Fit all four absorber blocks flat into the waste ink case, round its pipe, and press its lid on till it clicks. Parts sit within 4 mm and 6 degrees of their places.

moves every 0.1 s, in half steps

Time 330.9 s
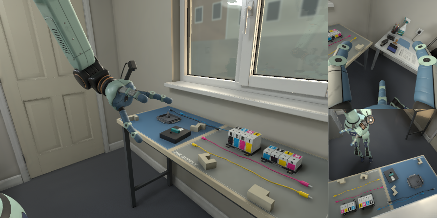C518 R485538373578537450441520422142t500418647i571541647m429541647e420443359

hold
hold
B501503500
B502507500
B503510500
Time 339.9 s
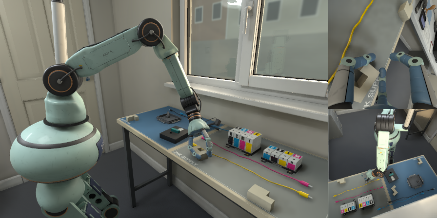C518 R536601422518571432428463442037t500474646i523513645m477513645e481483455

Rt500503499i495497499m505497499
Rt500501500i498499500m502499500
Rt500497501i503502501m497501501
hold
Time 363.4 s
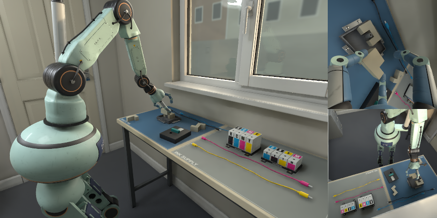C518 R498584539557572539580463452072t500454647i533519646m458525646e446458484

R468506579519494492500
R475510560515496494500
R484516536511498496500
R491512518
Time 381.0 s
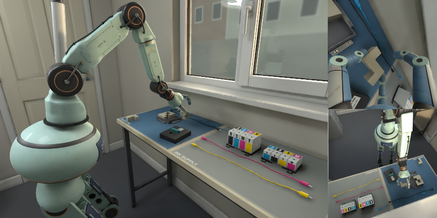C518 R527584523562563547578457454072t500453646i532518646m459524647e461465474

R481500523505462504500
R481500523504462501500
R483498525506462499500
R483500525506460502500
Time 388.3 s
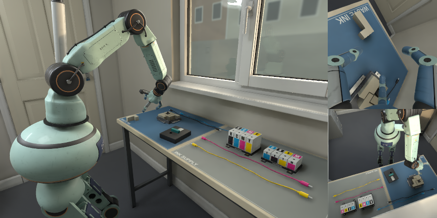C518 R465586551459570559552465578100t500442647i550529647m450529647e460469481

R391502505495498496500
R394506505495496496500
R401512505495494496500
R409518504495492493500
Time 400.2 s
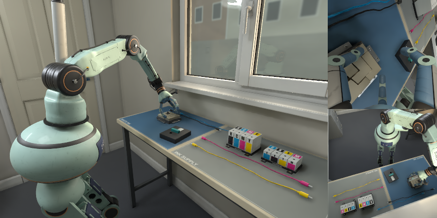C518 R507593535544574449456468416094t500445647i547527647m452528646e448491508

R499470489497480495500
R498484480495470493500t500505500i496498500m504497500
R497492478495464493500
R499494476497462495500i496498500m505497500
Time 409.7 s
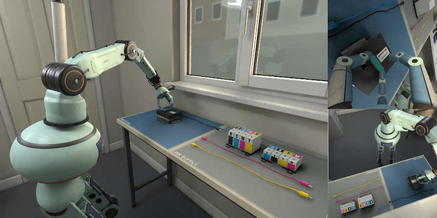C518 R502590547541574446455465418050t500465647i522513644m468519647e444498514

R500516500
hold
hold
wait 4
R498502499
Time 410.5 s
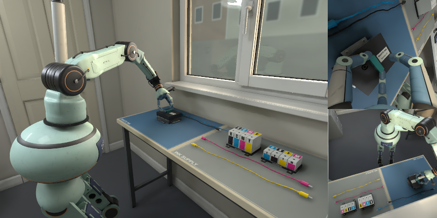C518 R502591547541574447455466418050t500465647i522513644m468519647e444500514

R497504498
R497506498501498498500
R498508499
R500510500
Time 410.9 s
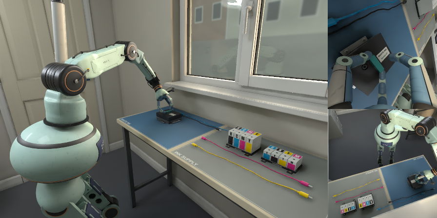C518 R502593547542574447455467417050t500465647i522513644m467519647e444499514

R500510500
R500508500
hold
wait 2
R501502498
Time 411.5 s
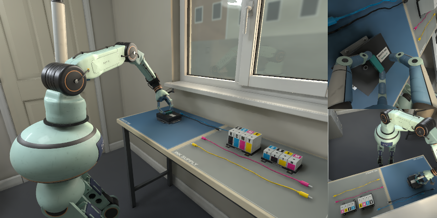C518 R502594547542574447455466417050t500465647i522513644m467519647e444501514

R500508500
R500512500
R500514500
R500518497
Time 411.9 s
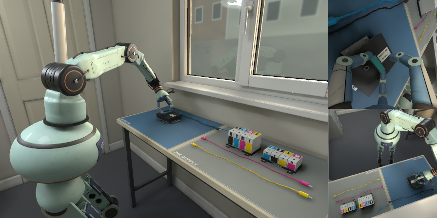C518 R502595547542574448455467417048t500466646i522513644m469521646e444502514

R500520497
R500524497m508493498
R498526496
R498528496
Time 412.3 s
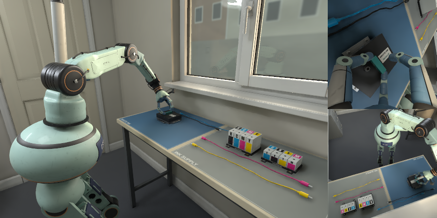C518 R502596547543574448454469417047t500468645i522513644m470524646e444502515

R502502501500500500500
hold
hold
hold
hold
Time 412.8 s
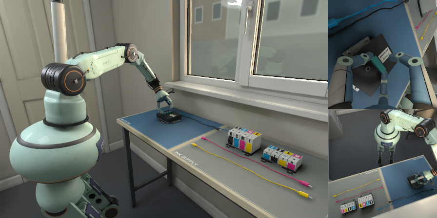C518 R502595548543574448454469417048t500468646i522513644m470524646e444502514

hold
R500500497498498503500
R499496494495498503500t500503499m505493499
R501496496496498502500t500502500m502498500
Rt500500499i501501500m500502500
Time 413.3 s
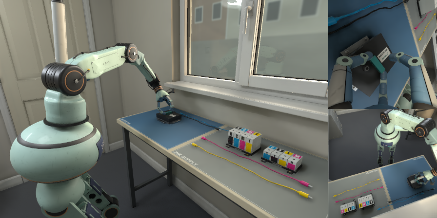C518 R502595547542574447455466417049t500466646i522513644m468522646e444502514

R500496500t500498500i503502500m499503500
R500496500t500496499i505503500m497504499
R500494500t500488501i515508502m490504500
R498490499i514508502m492501500
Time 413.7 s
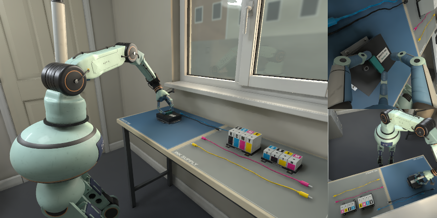C518 R502594547542574447455466417061t500461646i528516645m465526646e444501514

R498476499t500493501i511507502m495498501
R498460499i506504501m499497500
R495442496
R490430490
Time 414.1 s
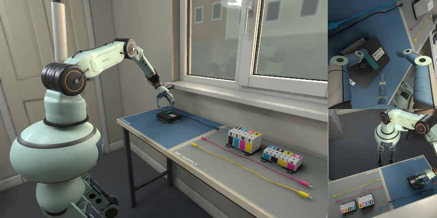C518 R502586546542574447455466417076t500454647i539523647m460524647e443494513

R481424479
R472428470
R468434467
R467440468
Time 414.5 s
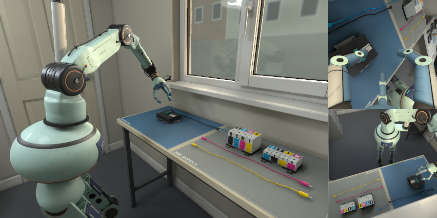C518 R496570541542574448456467417076t500454647i540523647m460524646e440478507

R471452472
R481468479
R490482490
hold
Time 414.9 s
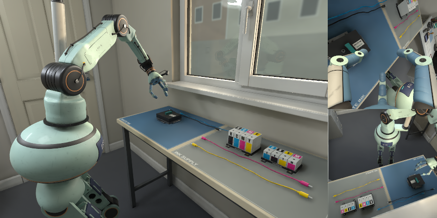C518 R492562536542574448455467417076t500454647i540523647m460524646e437469502

R500500500
hold
hold
hold
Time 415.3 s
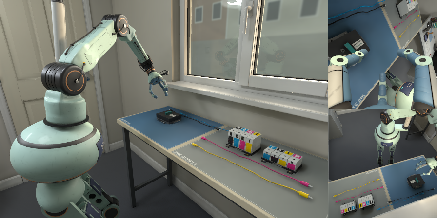C518 R492562536542574447455466417076t500454647i540523647m460524646e437469502

hold
hold
hold
hold
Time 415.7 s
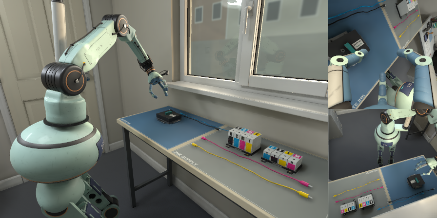C518 R492562536542574447455466417076t500454647i540523647m460524646e437469502

done
